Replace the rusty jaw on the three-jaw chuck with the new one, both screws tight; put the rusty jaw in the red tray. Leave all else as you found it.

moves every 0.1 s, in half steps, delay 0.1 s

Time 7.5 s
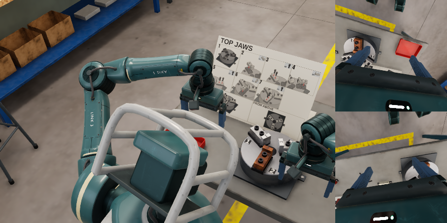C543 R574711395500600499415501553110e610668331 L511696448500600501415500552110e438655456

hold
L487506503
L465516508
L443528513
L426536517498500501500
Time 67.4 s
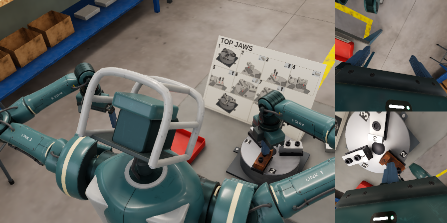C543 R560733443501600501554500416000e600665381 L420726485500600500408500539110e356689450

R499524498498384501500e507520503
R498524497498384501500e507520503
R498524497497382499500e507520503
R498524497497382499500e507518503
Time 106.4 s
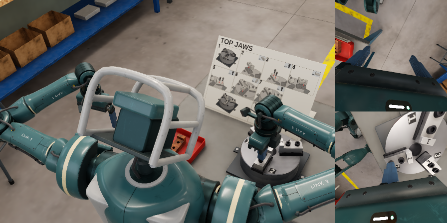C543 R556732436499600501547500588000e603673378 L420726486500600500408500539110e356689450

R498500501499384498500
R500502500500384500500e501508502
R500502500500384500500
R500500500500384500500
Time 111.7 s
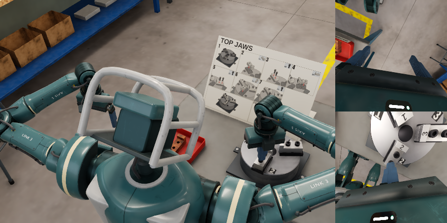C543 R555732436500600500594500534000e603673378 L420726486500600500408500539110e356689450

R500502500502386499500e501508502
R500502500502386499500
R500500500500386500500
R500502500499386498500e501502502
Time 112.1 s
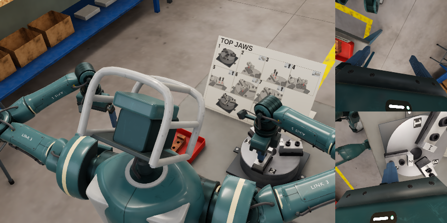C543 R555732436500600500534500594000e603675378 L420726486500600500408500539110e356689450

R500502500500386500500
R500500500500386500500
R500500500500388500500
R500502500500386500500e499502503
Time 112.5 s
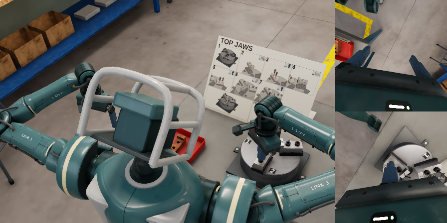C543 R556732436499600500450500587000e603677379 L420726486500600500408500539110e356689450

R500502500499386498500
R500500500502386499500
R500502500500386500500
R500502500499398498500e503504501
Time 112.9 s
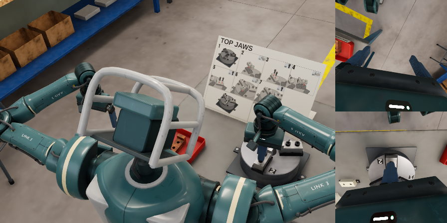C543 R555732436500600500402500518000e604679379 L420726486500600500408500539110e356689450

R500512500500452500500
R500520500500512500500
R500520500500564500500
R500520500498598501500
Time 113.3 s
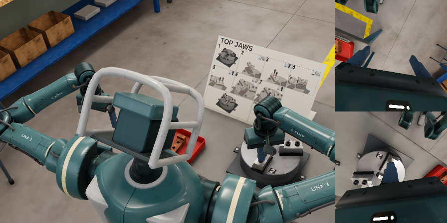C543 R555733436500600500400500497000e604679379 L420726485500600500408500539110e356689450

R502520499498610501500e501496497
R502520499498612501500
R502520499498614501500
R502520499499612503500
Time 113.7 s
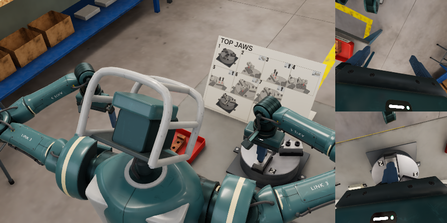C543 R555733437500600500430500571000e603677379 L420726485500600500408500539110e356689450

R502520499498614501500e499494498
R502520499498612501500
R502520499498614501500
R503520498498614501500
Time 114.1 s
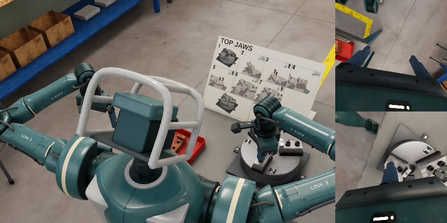C543 R555733437500600501506499600000e603676379 L420726485500600500408500539110e356689450

R503520498498614501500e500500500
R503520498498614501500e499494498
R503520498498614501500e501496497
R502520496498614501500e500500500
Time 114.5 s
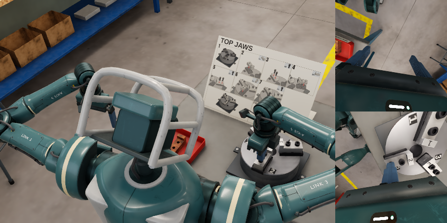C543 R555733437500600501579499561000e603674379 L420726485500600500408500539110e356689450

R502520496498614501500e500498500
R502520496498612501500e498496501
R501520497498614501500e500496500
R501520497498614501500e499498503
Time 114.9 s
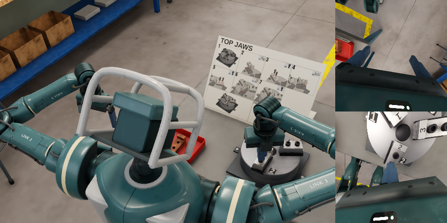C543 R555733437500600501598500480000e602672378 L420726486500600500408500539110e356689450

R501520497498612501500e499498503
R501520497498614501500e500496500
R501520497498612501500e500496500
R501520497498612501500e499498503
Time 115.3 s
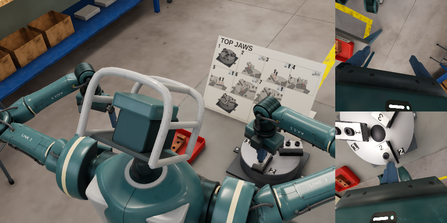C543 R556733437501600501549500413000e602670378 L420726485500600500408500539110e356689450

R501520497498612501500e499498503
R501520497498606501500e498494501
R499520498498568501500
R499520498498524501500
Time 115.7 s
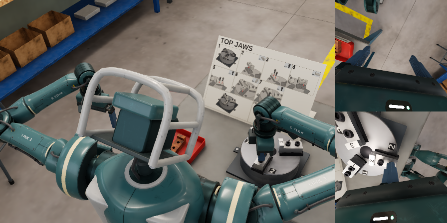C543 R556733437501600501475501403000e601669378 L420726485500600500408500539110e356689450

hold
hold
R499506498
R499494498498494501500
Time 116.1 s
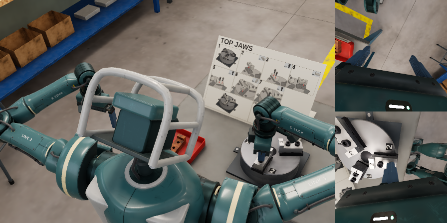C543 R556733437501600500471500404000e601669378 L420726486500600500408500539110e356689450

R499492498500452500500
R500494500500408500500
R500500500500390500500e503508501
R501502502500388500500
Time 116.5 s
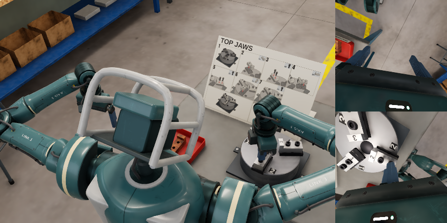C543 R555732436500600500527500404000e602670378 L420726486500600500408500539110e356689450

R500500500500386500500
R500500500500386500500e503510501
R500502500502384499500
R500502500502386499500
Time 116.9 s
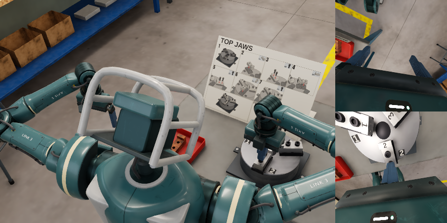C543 R555732437500600500591500459000e602672378 L420726486500600500408500539110e356689450

R500502500500386500500e502504499
R500502500499386498500
R500500500502386499500
R499502498500386500500
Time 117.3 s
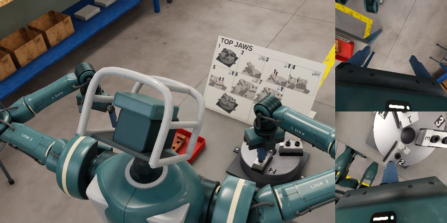C543 R555732437500600501590500544000e603674378 L420726486500600500408500539110e356689450

R500502500500386500500e501506502
R500500500500386500500
R500500500500384500500
R500502500500386500500e501506502
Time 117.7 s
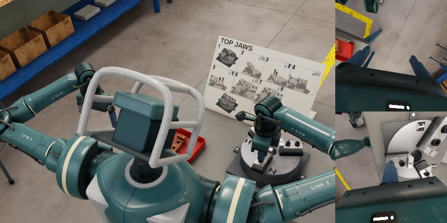C543 R555732436499600500524500597000e603676379 L420726486500600500408500539110e356689450

R500502500500386500500
R500500500502384499500
R500500500502386499500
R500502500499386498500e500502504
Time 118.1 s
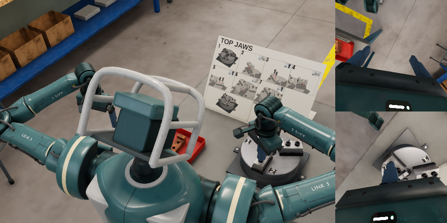C543 R555732436499600500441499581000e604678379 L420726486500600500408500539110e356689450

R500502500499386498500
R500500500500386500500
R502500499500386500500e500504500
R500502500500396500500
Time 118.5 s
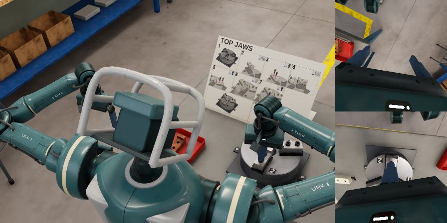C543 R556733436500600499400500506000e604679379 L420726486500600500408500539110e356689450

R498510501500450500500
R500520500500512500500
R500518500500564500500
R500518500498598501500
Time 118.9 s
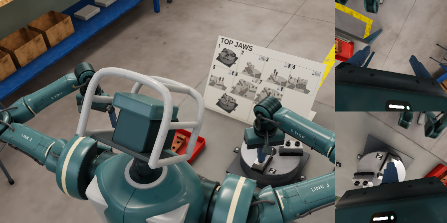C543 R555733436500600500400500505000e604680379 L420726485500600500408500539110e356689450

R500518500498610501500e500498500
R502518499498612501500e499494498
R502518499498614501500e501498497
R502518499498616501500e501498497
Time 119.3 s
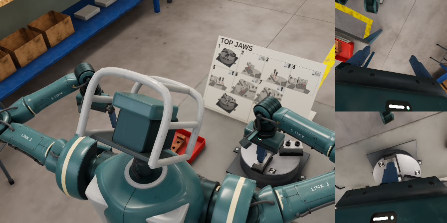C543 R555733436500600500437500577000e604678379 L420726486500600500408500539110e356689450

R502518499498614501500
R502518499498614501500
R503518498498614501500
R503518498498612501500e499496498
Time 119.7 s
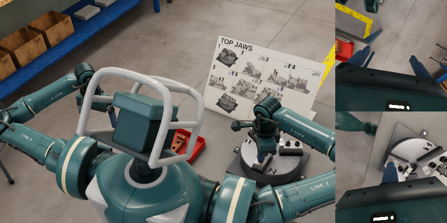C543 R555733437500600501517499599000e604678379 L420726486500600500408500539110e356689450

R503518498498612501500e499494498
R503518498498612501500e501498497
R503518498498614501500e501498497
R502518496498612501500e498498501
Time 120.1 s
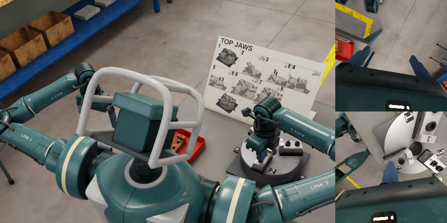C543 R555733437500600501585500553000e603675379 L420726486500600500408500539110e356689450

R502518496498614501500e500500500
R502518496498612501500e500498500
R502518496498614501500e500500500
R502518496498614501500e498498501
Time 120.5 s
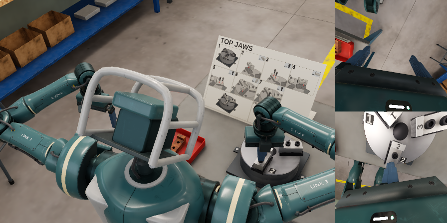C543 R555733437500600501596500471000e603674378 L420726486500600500408500539110e356689450

R501518497498614501500e500496500
R501518497498614501500e500496500
R501518497498614501500e500496500
R501518497498612501500e498496504
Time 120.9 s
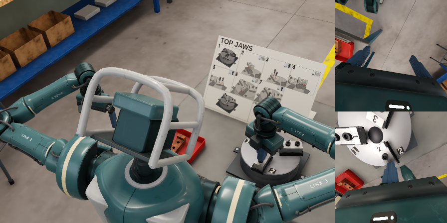C543 R556733437501600501542501409000e602672378 L420726485500600500408500539110e356689450

R501518497498614501500e499496503
R499518498498606501500e499496503
R499518498498566501500e499500503
Re501502502
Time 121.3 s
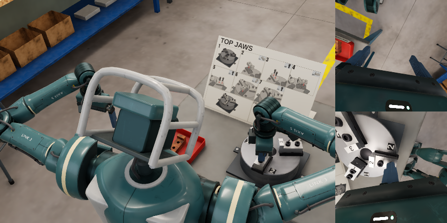C543 R556733437501600501473501404000e602671378 L420726485500600500408500539110e356689450

hold
R499518498498502501500
hold
R499516498
R499504498
R499492498498492501500
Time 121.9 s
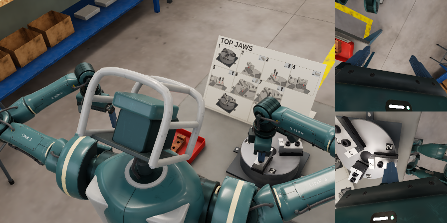C543 R556733437501600500472500404000e602670378 L420726486500600500408500539110e356689450

R499490498500452500500
R500494500500410500500
R500500500500392500500e501508502
R500502500500388500500
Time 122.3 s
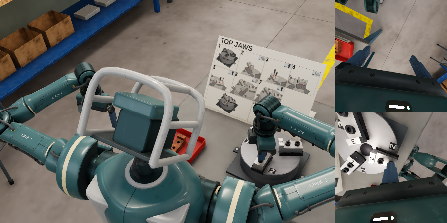C543 R556732436500600500518500402000e602672378 L420726486500600500408500539110e356689450

R500500500502384499500
R500502500502384499500e502506499
R500502500500386500500
R500500500499386498500
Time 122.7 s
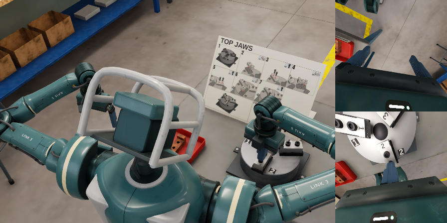C543 R555732436500600501587500451000e603674378 L420726486500600500408500539110e356689450

R500502500499388498500
R500502500500388500500e502506499
R500500500500386500500
R500500500500386500500
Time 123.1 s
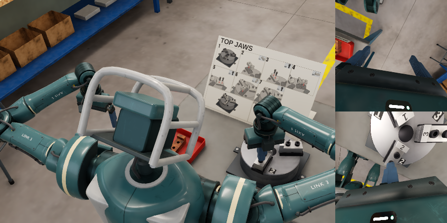C543 R556732436500600500594500535000e603676379 L420726486500600500408500539110e356689450

R500502500500386500500
R500502500500386500500e502504499
R500502500500386500500
R500500500500386500500
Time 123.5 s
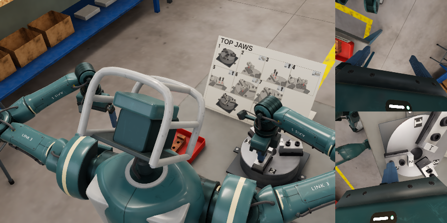C543 R555732436500600500533500594000e604677379 L420726486500600500408500539110e356689450

R500500500500388500500e501506502
R500502500500386500500
R500502500502386499500
R500502500500386500500e501504502
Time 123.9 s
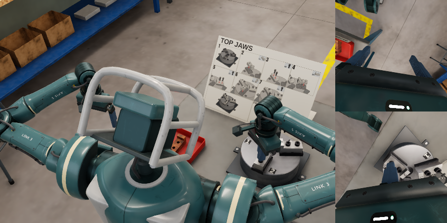C543 R555732436500600500450500586000e604680379 L420726486500600500408500539110e356689450

R500500500500384500500
R500500500500384500500
R500502500500386500500
R500502500502398499500e498504504
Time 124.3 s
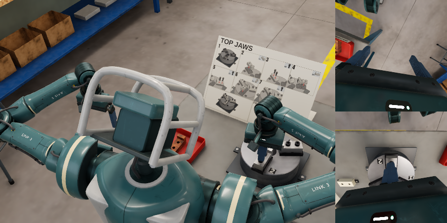C543 R556733436499600499401500516000e604681380 L420726486500600500408500539110e356689450

R500512500501452497500
R500520500499514498500
R500520500498564501500
R500520500499596503500e501502497
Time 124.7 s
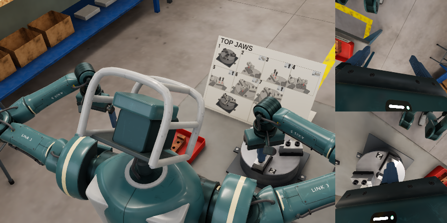C543 R555733436501600500400501496000e604681380 L420726485500600500408500539110e356689450

R500520500499610503500e499498498
R500520500498612501500e500498500
R502520499498614501500
R502520499498612501500
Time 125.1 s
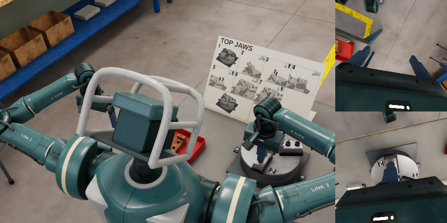C543 R555733436500600500428500570000e604680379 L420726485500600500408500539110e356689450

R502520499498614501500e501498497
R502520499498616501500e499494498
R502520499498614501500
R502520499499612503500
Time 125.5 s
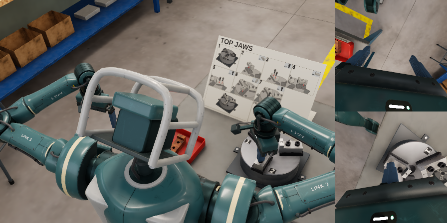C543 R555733437500600501505499600000e604678379 L420726485500600500408500539110e356689450

R503520498499614503500
R503520498498614501500e500500500
R503520498498614501500e498494501
R503520498498614501500e500498500
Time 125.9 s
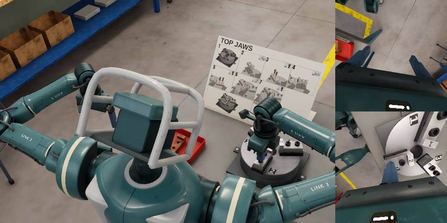C543 R555733437500600501578499562000e603677379 L420726486500600500408500539110e356689450

R502520496497614502500
R502520496497614502500
R502520496498614501500e501496497
R502520496498614501500e499494498
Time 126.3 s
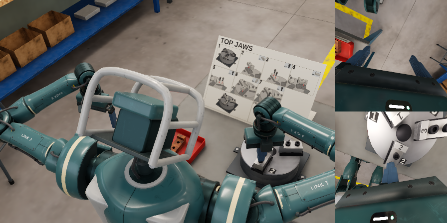C543 R555733437500600501598500482000e603676379 L420726486500600500408500539110e356689450

R502520496498614501500e498496501
R501520497498614501500e500496500
R501520497498614501500
R500520496498612501500
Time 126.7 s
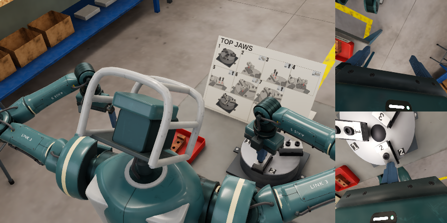C543 R556734437501600501551501414000e603674379 L420726485500600500408500539110e356689450

R501520497498612501500
R501520497498606501500e498496504
R499520498498568501500
R499520498498524501500
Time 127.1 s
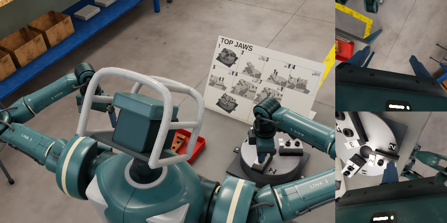C543 R556734437501600501477501403000e602673379 L420726485500600500408500539110e356689450

hold
hold
R499506498
R499492498498494501500
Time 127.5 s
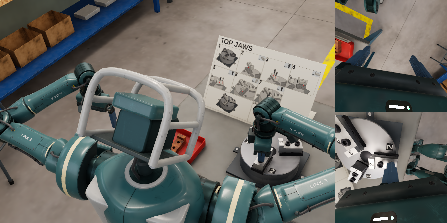C543 R556734437501600500472501404000e602673379 L420726486500600500408500539110e356689450

R499490498498452501500
R500494500500410500500
R500500500500390500500e503506498
R500502500500388500500
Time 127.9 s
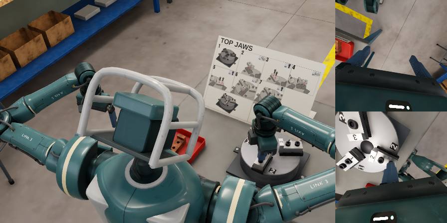C543 R556732436500600500529500404000e603674379 L420726486500600500408500539110e356689450

R500502500502386499500
R500502500502384499500e502506499
R500500500500386500500
R500500500500386500500
